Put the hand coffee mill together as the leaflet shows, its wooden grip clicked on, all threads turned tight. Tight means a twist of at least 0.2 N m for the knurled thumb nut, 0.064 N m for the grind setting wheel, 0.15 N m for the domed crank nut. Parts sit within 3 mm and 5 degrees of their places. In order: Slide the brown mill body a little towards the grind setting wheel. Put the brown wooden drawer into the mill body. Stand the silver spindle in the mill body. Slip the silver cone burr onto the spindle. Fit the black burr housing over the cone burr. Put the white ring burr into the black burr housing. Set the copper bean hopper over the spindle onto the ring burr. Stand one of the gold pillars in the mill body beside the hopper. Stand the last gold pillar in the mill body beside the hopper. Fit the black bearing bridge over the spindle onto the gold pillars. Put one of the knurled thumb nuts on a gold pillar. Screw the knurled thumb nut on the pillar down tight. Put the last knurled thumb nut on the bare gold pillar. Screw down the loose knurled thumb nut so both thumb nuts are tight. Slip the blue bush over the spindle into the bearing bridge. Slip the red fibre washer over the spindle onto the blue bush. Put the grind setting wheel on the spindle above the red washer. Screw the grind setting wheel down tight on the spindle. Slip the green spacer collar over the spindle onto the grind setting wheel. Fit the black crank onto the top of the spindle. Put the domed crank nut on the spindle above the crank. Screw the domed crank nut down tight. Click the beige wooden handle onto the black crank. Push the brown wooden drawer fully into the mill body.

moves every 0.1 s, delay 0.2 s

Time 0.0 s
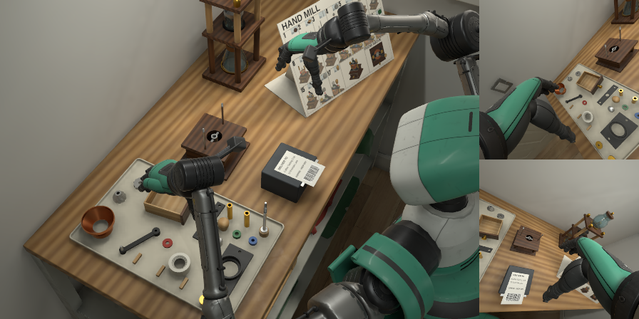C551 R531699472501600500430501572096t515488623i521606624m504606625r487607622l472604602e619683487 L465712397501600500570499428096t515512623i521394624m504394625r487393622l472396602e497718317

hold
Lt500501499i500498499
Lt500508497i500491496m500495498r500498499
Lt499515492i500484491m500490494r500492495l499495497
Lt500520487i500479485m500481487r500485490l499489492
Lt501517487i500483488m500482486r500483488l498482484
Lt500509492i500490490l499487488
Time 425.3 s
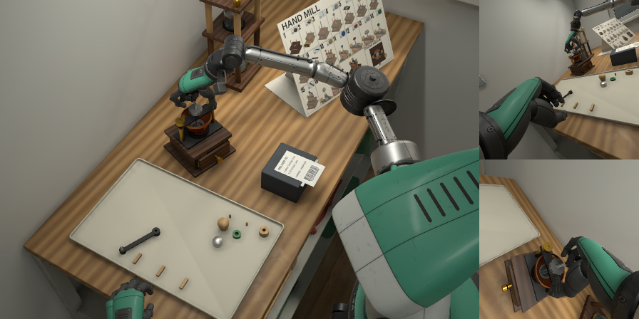C551 R467746493500600502400501492027t516518606i516576608m506544574r490541566l479539560e568717477 L447759364514584553521550416016t515468624i521438625m504438625r487437622l472435609e501755263

R499500499500461500500
R500500499500476500500
hold
hold
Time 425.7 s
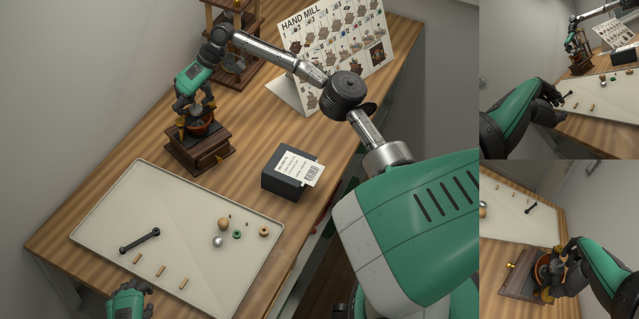C551 R466746493499600501425500434027t516518606i516576608m506544574r490541566l479539560e553716471 L447759364514584553521550416016t515468624i521438625m504438625r487437622l472435609e501755263

hold
hold
hold
Rt501505500i501495500
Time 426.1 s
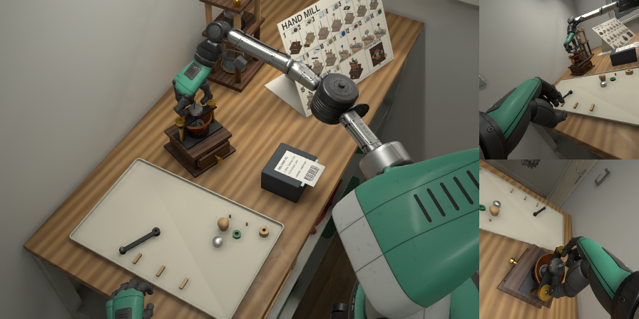C551 R467747493499600501426500433027t516518606i516576608m506544574r490541566l479539560e552716471 L447759364514584553521550416016t515468624i521438625m504438625r487437622l472435609e501755263

R500500500500502500500
R500501500500513500500i500495500
R501502501501527500500t500501500i500495500
R502501501501541501500t499497500i500495500e544500517 Le500500499
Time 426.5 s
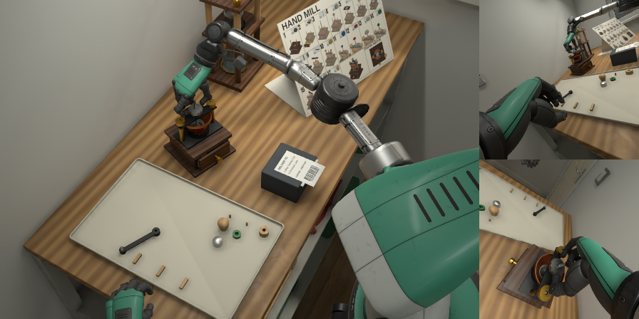C551 R466747493499600501421500438021t517522607i517571608m506544574r490541566l479539560e555716472 L447759364514584553521550416016t515468624i521438625m504438625r487437622l472435609e501755263

R501500501500550501500i501495500
R501499500499554501500t500501499i500499499
R501499500500555501500t501505499i501497498m500500498r500500498l500500498
R501499500500556501500m500500497r500500497
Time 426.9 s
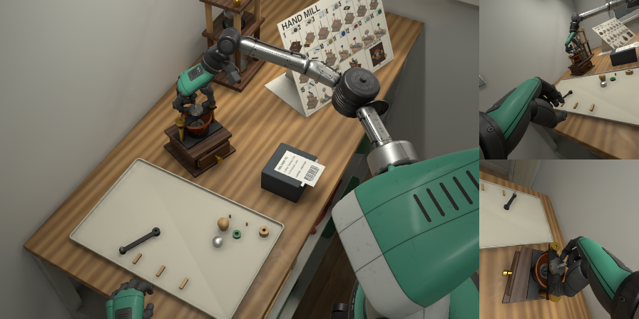C551 R467747493501600502401501489021t516520607i517567608m506544574r490541566l479539560e570716478 L447759364514584553521550416016t515468624i521438625m504438625r487437622l472435609e501755263

R501499500500557501500i501496499m500500497l500500497e493489496
R500499500500558501500t500504499i500495498m500500497r500500497
R500500500500558501500i501494498m500500497r500500497l501501498
R500500499500558500500t500505498i501492497m500500497l501501498e461483482
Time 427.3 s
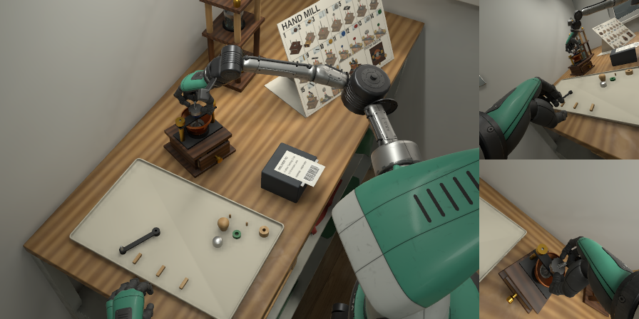C551 R468747493501600501422500562018t517523607i518568608m506544571r491540563l478539557e569712477 L447759364514584553521550416016t515468624i521438625m504438625r487437622l472435609e501755263

R500500499500558500500t500506498m500500497r499500497l500501498
R500500499500559499500
R500500498499558499500t500507497i501490496m500500497r500501498l500500498e446496466
R500501498499551499500
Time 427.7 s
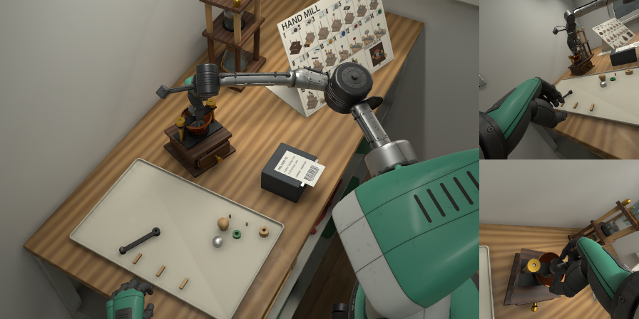C551 R468747493501600500502500600018t516523607i517568608m506544567r490541559l478541554e552707469 L447759364514584553521550416016t515468624i521438625m504438625r487437622l472435609e501755263

R500501498500541500500t501507498i502492497m500500498r500501498l500500498
R500501498500526500500t501503499i501496499m500500501r499500500l500501500
R500501498t500499500i500501500l500500501
Rr500499501
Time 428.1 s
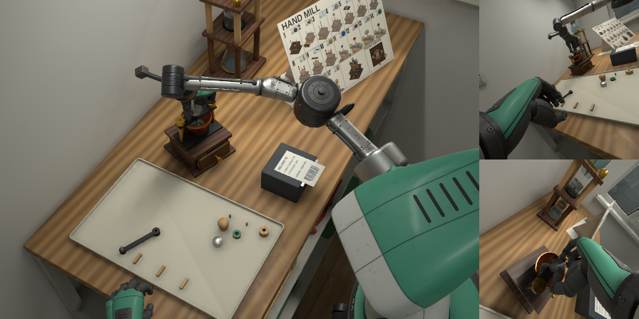C551 R468747493500600500557499582018t516523607i517568608m506544565r490541558l478541552e536708457 L447759364514584553521550416016t515468624i521438625m504438625r487437622l472435609e501755263

R500501498499500499500t500497500i499502500
Rt500497500i499503500
Rt500495500i499506500m500500501r500500501l500500501
Rt500497500i499507500m500500504r500500503l500500502
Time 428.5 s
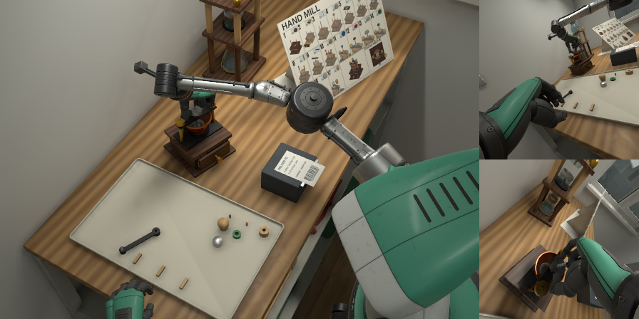C551 R468747492501600500558500581021t516521607i517570608m506544566r490541559l478540554e535709456 L447759364514584553521550416016t515468624i521438625m504438625r487437622l472435609e501755263

Rm500500506r500500504l500500503
Ri500501499m500500505r500500504
R501499500500499500500m500500504r500501503
R500498501500489500500i500499500r500500502l501500502
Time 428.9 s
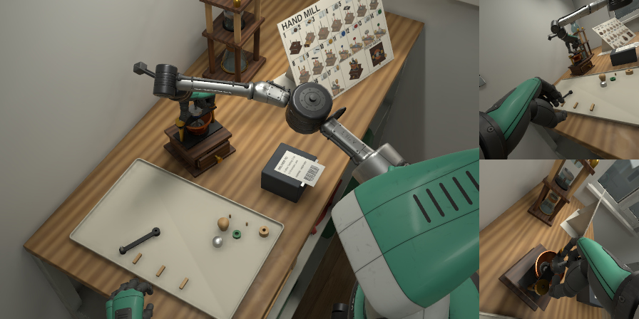C551 R467747492501600499558500581028t516517607i516577608m506544571r490540562l478540556e535709456 L447759364514584553521550416016t515468624i521438625m504438625r487437622l472435609e501755263

R500497502500476500500t500501499r500500502e524492518
R500497502500461500500
R501497502500450500500l500499501
R501499501500444500500
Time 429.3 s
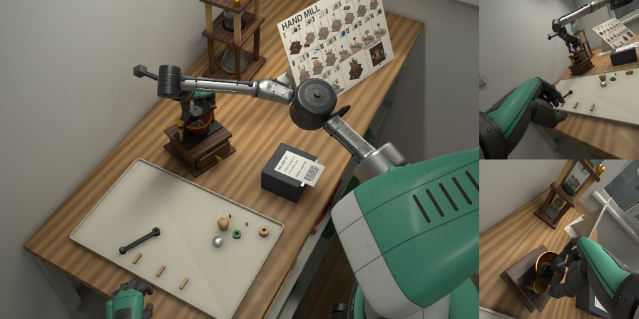C551 R467747493502600500531500595027t516518606i516576608m506544574r490541565l479540558e544706463 L447759364514583553521550416016t515468624i521438625m504438625r487437622l472435609e501755263

R500499501500443500500e548507527
R499500501500443499500l501500501
R499500501500443499500
R500499501500442500500
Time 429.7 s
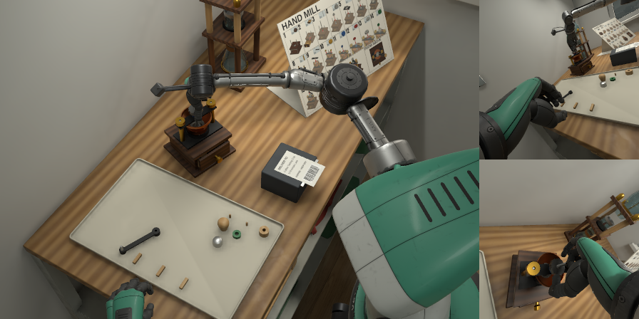C551 R467747493502600501453500588026t516518606i516576608m506544574r490541566l478539559e563709474 L447760364514584553521550416016t515468624i521438625m504438625r487437622l472435609e500755263

R500500501499442500500e523512508
R500500501499444500500
R499499500499445500500
R499501500499445500500
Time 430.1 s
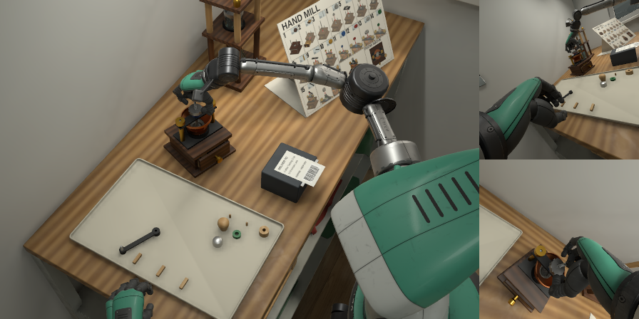C551 R467747493502600502404501526026t516518606i516576608m506544574r490541566l479539560e572714478 L447759364514584553521550416016t515468624i521438625m504438625r487437622l472435609e501755263

R498501499499445500500
R499501499499450501500
R499500498500458501500i500499500
R500500498500472500500t501504500i501495500e467495485
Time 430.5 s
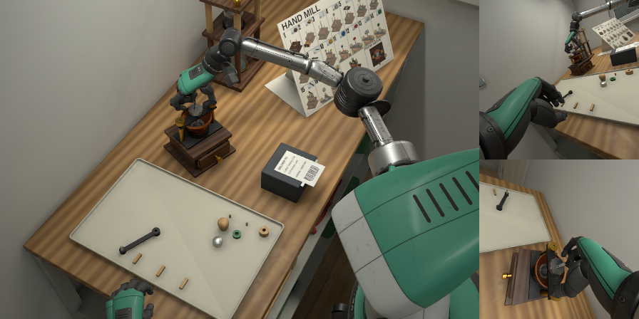C551 R467747493500600501408501461026t516518606i516576608m506544574r490541566l479539560e561716475 L447759364514584553521550416016t515468624i521438625m504438625r487437622l472435609e501755263

R500500498500486500500
R501499500i501495500
Rt500497500i501495500
Ri500495500
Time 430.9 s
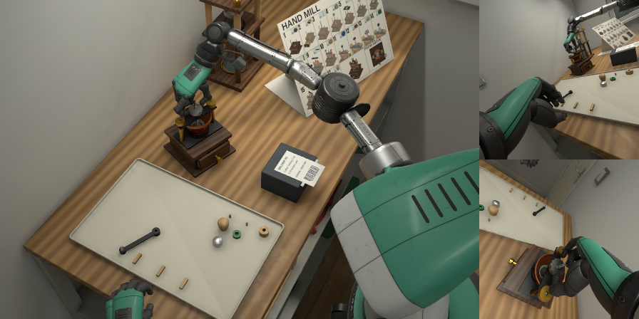C551 R466747492498600501426499432021t517521606i517571608m506544574r490541566l479539560e553715471 L447759364514584553521550416016t515468624i521438625m504438625r487437622l472435609e500755263

Ri500495500
Ri500495500
Ri500499499
Rt500502500i501498499m500500499l500500499
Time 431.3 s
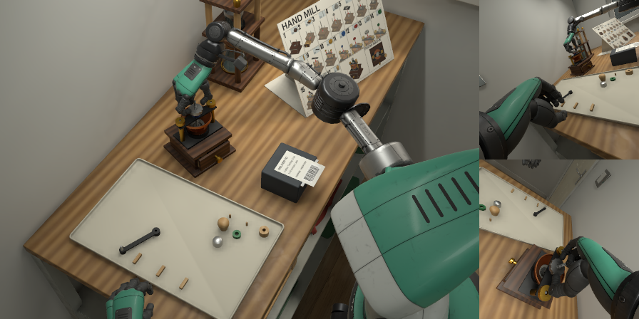C551 R466747492499600501426499432021t517518606i517566608m506544574r490541566l479539560e552715471 L447759364514584553521550416016t515468624i521438625m504438625r487437622l472435609e500755263

Rt500505499i501496497m500500497r500500497l500500497
Rt500508499i501493497
Rm500500497r500500497l501500497
Rt500507498i501490496m500500497r500500497l501501498
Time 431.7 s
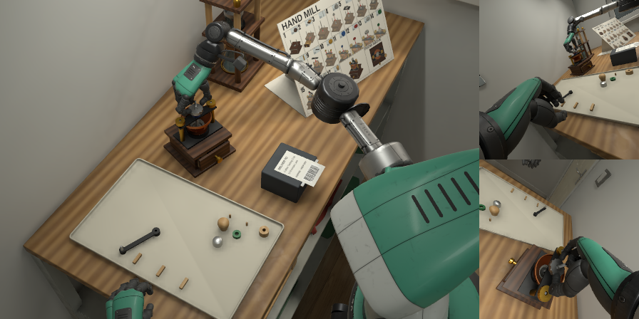C551 R466747493499600501426500433019t517521606i518566608m506544572r490541563l479540557e552715471 L447759364514584553521550416016t515468624i521438625m504438625r487437622l472435609e500755263

Rm500500497l501501498
R500501501500509500500m500500497r500500497l500500498
R500503501500522500500m500500497l500500498
R501503502500536500500m500500497r500501497l500500498
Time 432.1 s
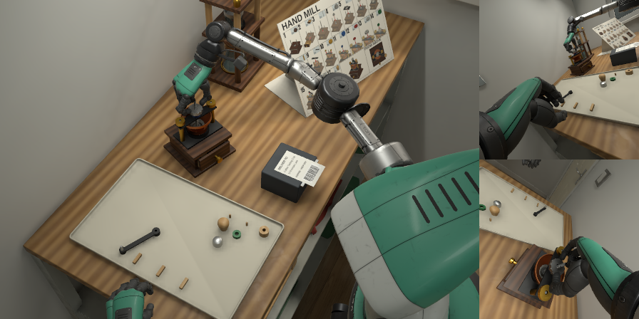C551 R467746493499600501421500439018t517522607i517567609m506544567r490540560l479540554e554715472 L447759364514584553521550416016t515468624i521438625m504438625r487437622l472435609e500755263

R501503502500547500500
R501503501500553501500m500500497r500501498l500501498
R501502501500555501500e525497506
R501502500500556501500m500501498r499501498
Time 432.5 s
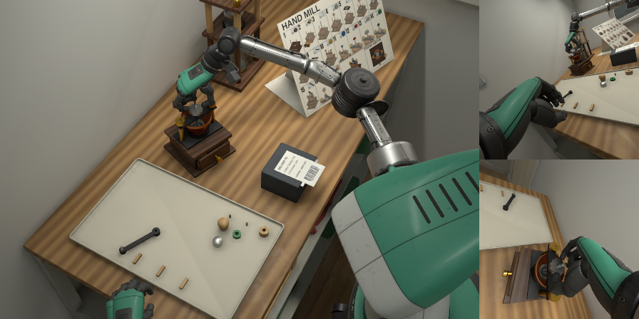C551 R467747493501600502400501490018t517522607i517567608m506544565r490541558l479541552e569716477 L447759364514584553521550416016t515468624i521438625m504438625r487437622l472435609e500755263

R500502500500557501500e499488497
R500502500500558501500
R500502500500558501500
R500502499500558501500
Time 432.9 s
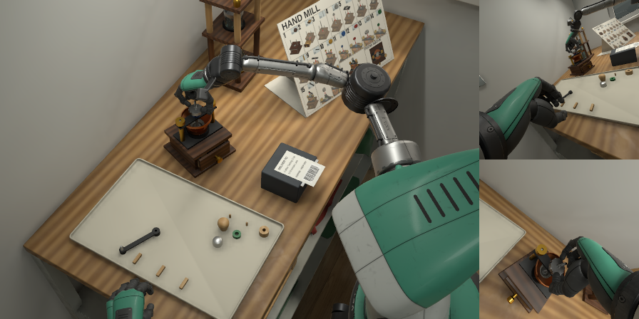C551 R468747493501600500423501564019t517522607i517567608m506545563r490542556l478541551e569712477 L447759364514584553521550416016t515468624i521438625m504438625r487437622l472435609e500755263

R500502499500558500500e457484479
R500502499501559500500
R500502498501559500500
R500502498500554500500
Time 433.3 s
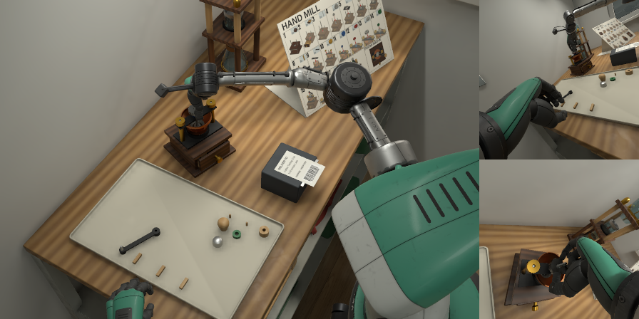C551 R468747493501600500505500600018t517522607i517567609m506545563r490542556l478541551e554706469 L447759364514584553521550416016t515468624i521438625m504438625r487437622l472435609e501755263

R499502498500545500500
R499502498500532499500t499503499i501494498e469502472
R500502498500516499500t501500500i500499500
Rt500499500i500501500
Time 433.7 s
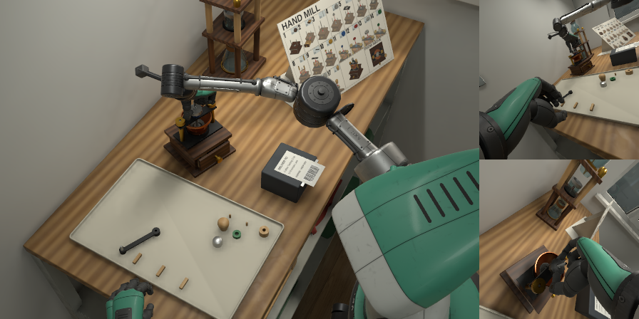C551 R468747493501600500557500582018t517523607i517568609m506545563r490542556l478541551e537707457 L447759364514584553521550416016t515468624i521438625m504438625r487437622l472435609e501755263

Rt500498500i500502500
Rt500497500i500502500
Rt500496500i500503500
Rt499495500i499508499m500499504r500498502l500499502
